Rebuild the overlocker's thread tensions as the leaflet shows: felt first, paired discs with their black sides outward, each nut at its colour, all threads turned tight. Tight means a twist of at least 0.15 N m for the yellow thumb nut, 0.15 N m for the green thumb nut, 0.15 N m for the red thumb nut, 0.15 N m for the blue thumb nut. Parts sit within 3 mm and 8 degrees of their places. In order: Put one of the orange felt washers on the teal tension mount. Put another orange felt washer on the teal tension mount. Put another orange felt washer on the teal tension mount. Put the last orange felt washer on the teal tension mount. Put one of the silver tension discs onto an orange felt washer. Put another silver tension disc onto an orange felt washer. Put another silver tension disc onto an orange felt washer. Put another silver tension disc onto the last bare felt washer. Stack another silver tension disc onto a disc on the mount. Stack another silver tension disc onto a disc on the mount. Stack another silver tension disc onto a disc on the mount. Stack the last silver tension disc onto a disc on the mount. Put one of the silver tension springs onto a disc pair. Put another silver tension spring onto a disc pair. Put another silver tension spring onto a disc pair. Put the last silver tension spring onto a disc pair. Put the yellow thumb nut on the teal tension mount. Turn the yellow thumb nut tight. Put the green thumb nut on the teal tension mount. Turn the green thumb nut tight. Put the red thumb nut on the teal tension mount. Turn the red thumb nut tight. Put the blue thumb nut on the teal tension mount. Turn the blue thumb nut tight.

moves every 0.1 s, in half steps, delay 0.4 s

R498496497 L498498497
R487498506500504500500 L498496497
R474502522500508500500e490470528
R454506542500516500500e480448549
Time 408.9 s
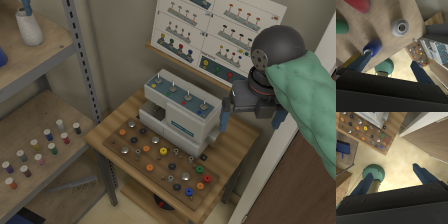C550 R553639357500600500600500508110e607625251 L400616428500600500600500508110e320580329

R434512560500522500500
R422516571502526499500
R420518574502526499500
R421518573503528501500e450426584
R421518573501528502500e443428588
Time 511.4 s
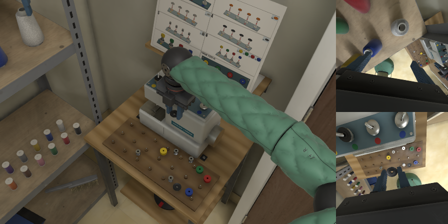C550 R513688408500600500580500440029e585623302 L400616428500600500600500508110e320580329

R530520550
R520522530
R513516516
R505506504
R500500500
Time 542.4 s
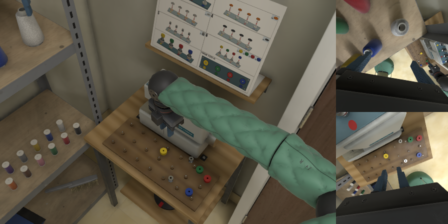C550 R507703395505600504564500423027e587627299 L400616428500600500600500508110e320580329

R504584473499518503500e495524511
R502576482499510503500
R501556490
R499542496
R499524498
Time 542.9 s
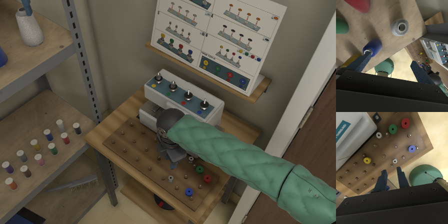C550 R511727381501600500546500411027e593636291 L400616428500600500600500508110e320579329

R498510497
R496500498
hold
hold
hold
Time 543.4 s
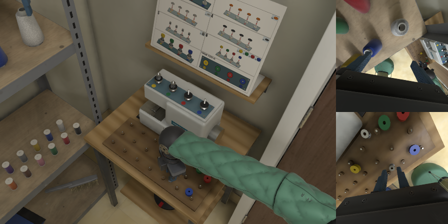C550 R512742379500600500542500409027e593641292 L400616428500600500600500508110e320580329

R499506498500506500500
R499518498499510498500
R498532497499508498500
R496536498e484510527
R499524498
hold
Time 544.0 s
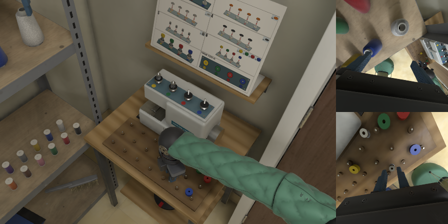C550 R511743379500600500541500409027e593641293 L400616428500600500600500508110e320580329

hold
hold
R499496498500500500493
hold
hold
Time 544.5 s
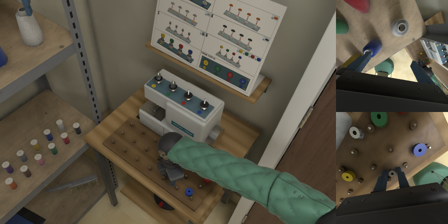C550 R511750379500600499537499407027e591643295 L400616428500600500600500508110e320579329

R498498497502500499493
hold
R499498498500500500493
hold
hold
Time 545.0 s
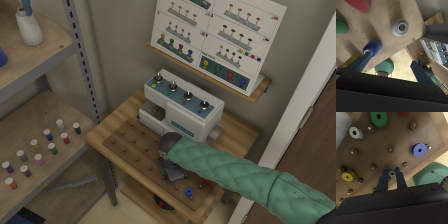C550 R511750379500600499537499407020e591643295 L400616428500600500600500508110e320579329

R499494498500500500504
R499478498
R497456499
R495424503500494500500
R495400511500488500500e498470501
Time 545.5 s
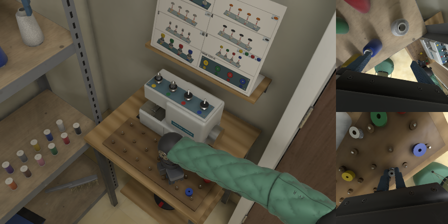C550 R511750379500600500537500407016e591643295 L400616428500600500600500508110e320579329

R493388519500484500500
R493390526500482500500
R494392530500480500500
R496392538500478500500e484468523
R498394544500478500500e480464528
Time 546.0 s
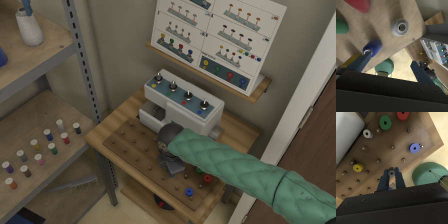C550 R511737380500600500541500409016e593639293 L400616428500600500600500508110e320579329

R500400548502480499500e476468533
R505402552501480497500e474472536
R510408558499480498500e470472541
R514414568500480500500e467472544
R518420574500480500500e465474545
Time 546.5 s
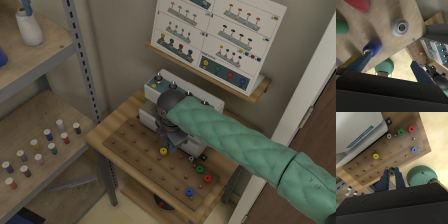C550 R510709389499600500557500418016e591631294 L400616428500600500600500508110e320580329

R526432579502480499500e461480550
R529446584502480499500e455482556
R535472582502482499500
R535492575502486499500
R532512560502492499500
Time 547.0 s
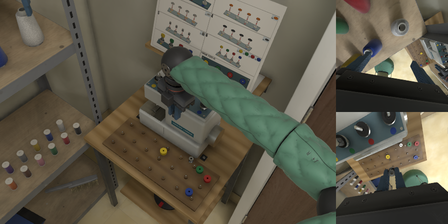C550 R512689404500600500569500428016e585623301 L400616428500600500600500508110e320580329

R527520545
R518520527
R513514516
hold
R500498500
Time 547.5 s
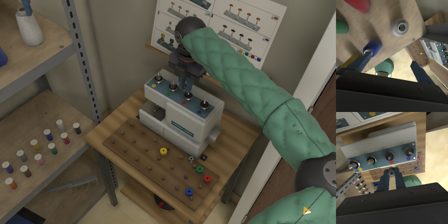C550 R522681427500600500580500440016e577621311 L400616428500600500600500508110e320579329

hold
hold
R498500497
R497504495
R497506495
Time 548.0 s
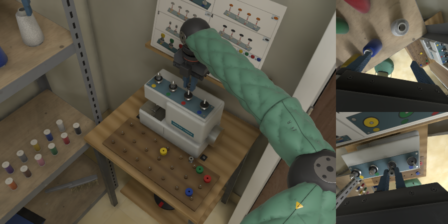C550 R525685431500600500580500440016e576622313 L400616428500600500600500508110e320579329

R497508495
hold
hold
hold
hold
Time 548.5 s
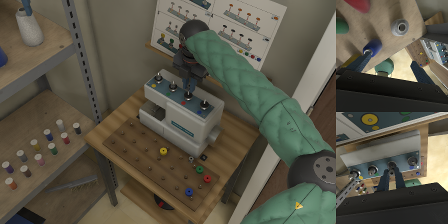C550 R525686431500600500580500440016e576623313 L400616428500600500600500508110e320579329

R498510497e487506516
R499524498e484510520
R499526498
R499518498
R499508498
hold
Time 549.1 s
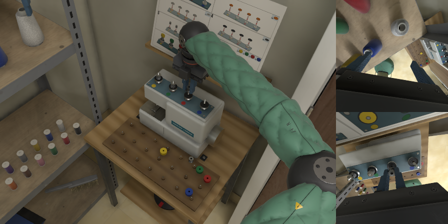C550 R524688430500600500580500440016e576623313 L400616428500600500600500508110e320579329

hold
R498496497500500500511
hold
hold
R499496498
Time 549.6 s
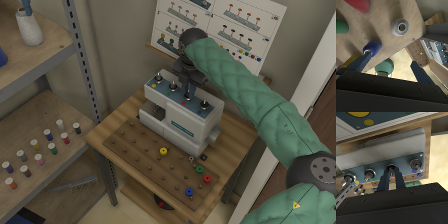C550 R524693431500600500580500440016e576625314 L400616428500600500600500508110e320580329

R497494495
R488488482
R477482465
R466480438
R462484417500498500500e521498474
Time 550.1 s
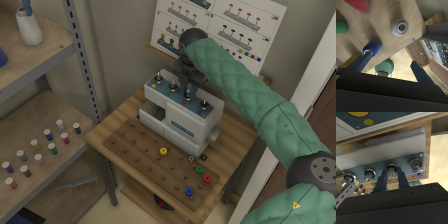C550 R524693431500600500580500440027e576625314 L400616428500600500600500508110e320580329

R471500404500488500500e529504464
R486522402500480500500e533514459
R507550409503474498500
R521568426507472496500
R531584449507472496500
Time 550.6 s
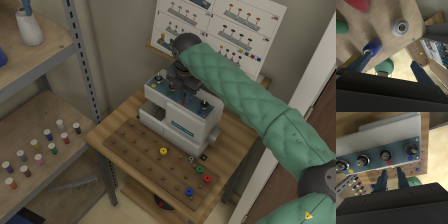C550 R519691419500600500580500440027e581624308 L400616428500600500600500508110e320579329

R532590465508474497500
R533596478509472496500e514532481
R530598487511472495500e506528494
R526592500511474498500e501526502
R520590506511476498500
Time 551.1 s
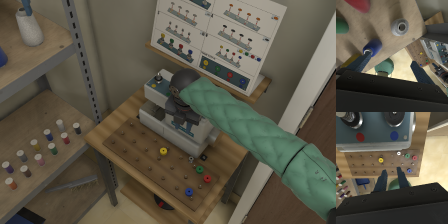C550 R521704399502600505591500459027e591631293 L400616427500600500600500508110e320580329

R514576507511484498500
R509564506511492498500
R505544504509496499500
R501532502504498499500
R498514501
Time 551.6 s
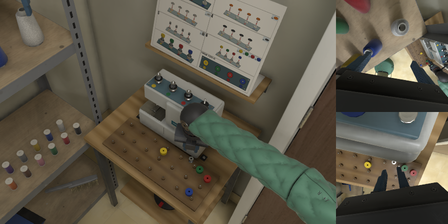C550 R528728397502599513598500480027e595638288 L400616428500600500600500508110e320580329

R498504497
R498498497
hold
hold
R499506498
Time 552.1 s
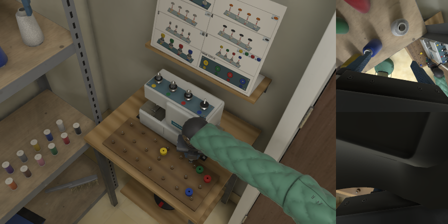C550 R530742399503598519599500486027e594642289 L400616428500600500600500508110e320580329

R498516497498500501500
R499530496
R501534497497500499500e485510529
R501524497e486506526
R498508497e490504521
R498500497e493504514
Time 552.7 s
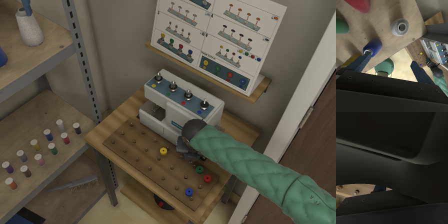C550 R530744399502598519599500486027e594643290 L400616428500600500600500508110e320580329

Re493504514
hold
hold
R499496498500500500493
hold
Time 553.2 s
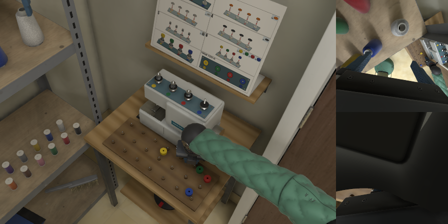C550 R530750398503598517599500486027e593644292 L400616428500600500600500508110e320580329

hold
R498496497500500500493
hold
R499496498500500500493
hold
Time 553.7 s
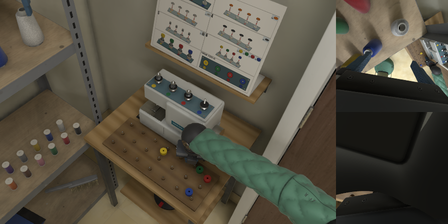C550 R530750399502598517599500486020e593644292 L400616428500600500600500508110e320580329

R499496498500500500493
R499492498
R499478498
R496456498502502499500
R495428496500508500500
R494406494500514500500e501476497
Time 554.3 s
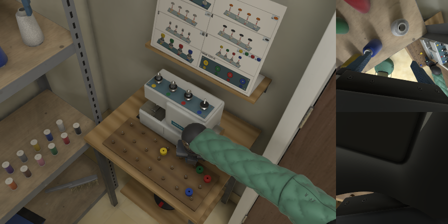C550 R530750398502598517599500486016e593644292 L400616428500600500600500508110e320580329

R492390498500518500500e498470501
R490390499499520498500e496470505
R489390502499520498500e494474509
R491390504500520500500e494476509
R494390509500522500500e492474513
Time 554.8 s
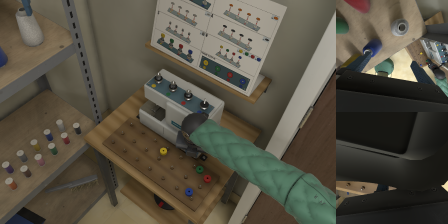C550 R530734398503598518598500479016e595641288 L400616428500600500600500508110e320580329

R498392511500522500500e485470522
R499390517500522500500
R502392525500522500500
R510398537499522498500
R518408548499520498500e469468547
